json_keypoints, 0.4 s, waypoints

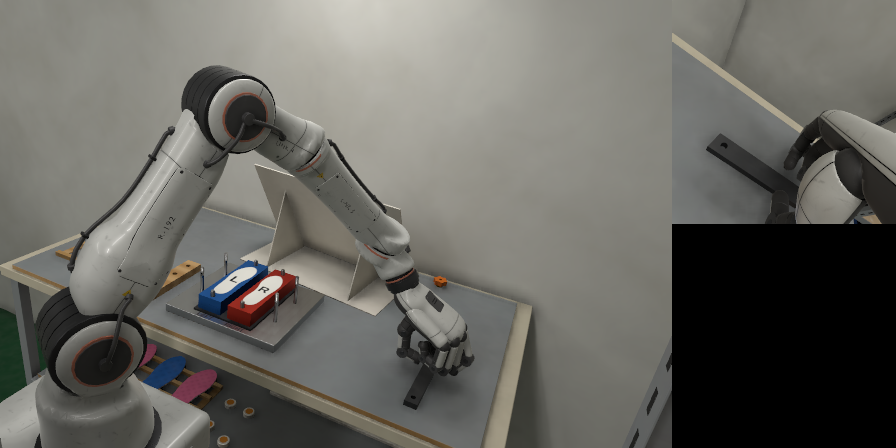R 530 -382 26, 0 0 -100, -2 -100 0, 18, tips 24 38 154, 25 94 156, 9 62 106, -14 57 94, -30 55 85. Base. Camera -344 -496 683, 85 34 -39, 42 -90 11
{"arm": {"points": [530.3, -381.9, 145.6, 530.6, -362.8, 25.6, 530.0, -400.9, 25.6], "thumb": [23.9, 38.4, 154.4], "index": [24.5, 94.2, 156.1], "middle": [9.2, 61.6, 105.6], "ring": [-14.3, 56.7, 94.1], "little": [-30.0, 55.5, 84.6]}, "base": [0.0, 0.0, 0.000]}

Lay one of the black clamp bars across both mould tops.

{"arm": {"points": [529.8, -381.9, 129.9, 530.1, -362.8, 9.9, 529.5, -400.9, 9.9], "thumb": [24.0, 38.3, 154.4], "index": [24.5, 94.2, 156.0], "middle": [9.2, 61.7, 105.2], "ring": [-14.6, 56.9, 94.1], "little": [-30.3, 55.4, 84.5]}, "base": [-0.1, 0.0, 0.000]}
